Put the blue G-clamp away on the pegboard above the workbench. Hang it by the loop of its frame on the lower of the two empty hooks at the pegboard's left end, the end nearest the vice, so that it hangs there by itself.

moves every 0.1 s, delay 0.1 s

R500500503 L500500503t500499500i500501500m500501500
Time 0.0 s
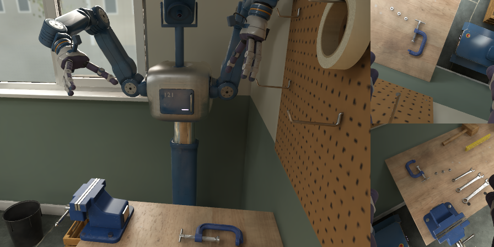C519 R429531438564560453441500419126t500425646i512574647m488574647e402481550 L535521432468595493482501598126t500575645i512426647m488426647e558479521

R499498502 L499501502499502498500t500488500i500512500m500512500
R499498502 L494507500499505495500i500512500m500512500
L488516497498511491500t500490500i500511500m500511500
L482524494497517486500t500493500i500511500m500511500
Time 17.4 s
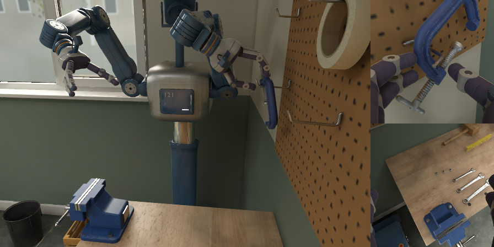C519 R430532437564561453441500419126t500425646i512574647m488574647e402481550 L546524425582557504445578530036t500528646i512475647m488476646e520491507

L475492511498496517500
L473494513498496518500t500504500i500495500m500495500
L472496516497496518500t500503500i500496500
L472496518497496517500t500505500i500495500m500495500
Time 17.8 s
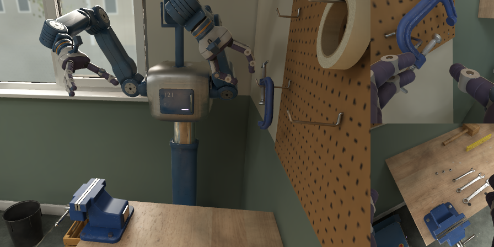C519 R430532438564561453441500419126t500425646i512574647m488574647e402481550 L535522428567574507427563525042t500530646i512472647m488471647e521491506

L474497520497496517500i500496500
L478499519498497515500t500504500i500496500m500496500
L484500515498498512500
L490501511499499508500
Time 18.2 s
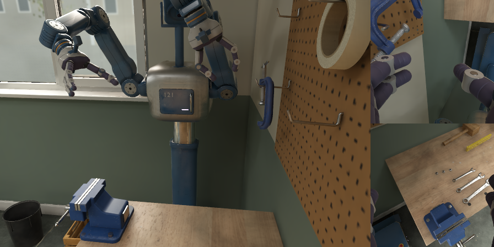C519 R430532438564561453441500419126t500425646i512574647m488574647e402481550 L524521434547588507413545518051t500535646i512467647m488467647e521488511

L496501507500499504500
L499501505
hold
hold
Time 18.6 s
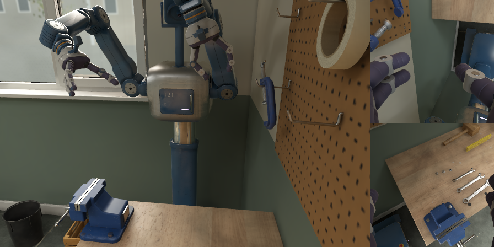C519 R430532438564561453441500419126t500425646i512574647m488574647e402481550 L521521436540591507409539516054t500536646i512465647m488466647e521486513

hold
hold
hold
L501501503
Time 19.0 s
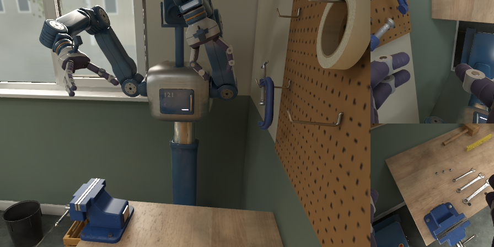C519 R430532438564561453441500419126t500425646i512574647m488574647e402481550 L521521437540591507409539516054t500536646i512465647m488466647e521486513

hold
hold
L501500504
hold
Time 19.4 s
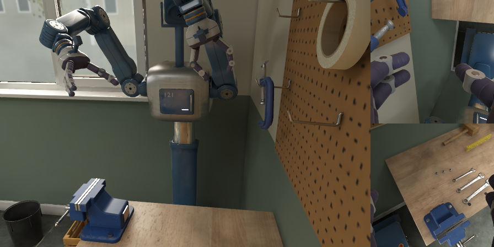C519 R430532438564561453441500419126t500425646i512574647m488574647e402481550 L521521436540591507409539516054t500536646i512465647m488466647e521486513

hold
hold
hold
hold
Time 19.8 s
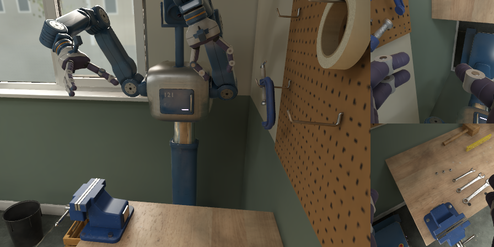C519 R430532438564561453441500419126t500425646i512574647m488574647e402481550 L521521436540591507409539516054t500536646i512465647m488466647e521486513

hold
hold
hold
hold
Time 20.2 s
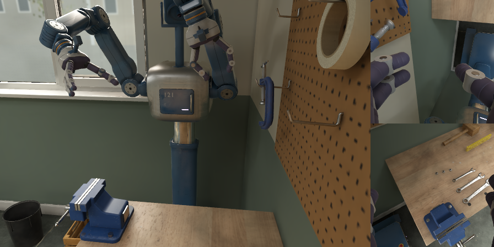C519 R430532438564561453441500419126t500425646i512574647m488574647e402481550 L521521436540591507409539516054t500536646i512465647m488466647e521486513

hold
hold
hold
hold
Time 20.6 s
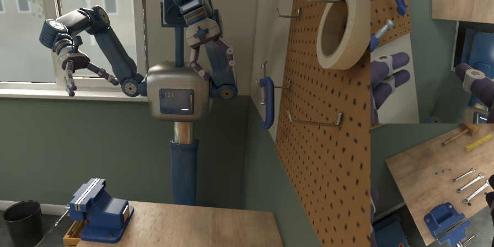C519 R430532438564561453441500419126t500425646i512574647m488574647e402481550 L521521436540591507409539516054t500536646i512465647m488466647e521486513

hold
hold
hold
hold
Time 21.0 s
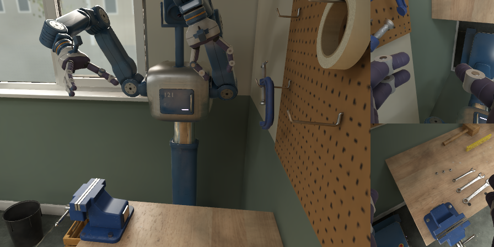C519 R430532438564561453441500419126t500425646i512574647m488574647e402481550 L521521436540591507409539516054t500536646i512465647m488466647e521486513

done
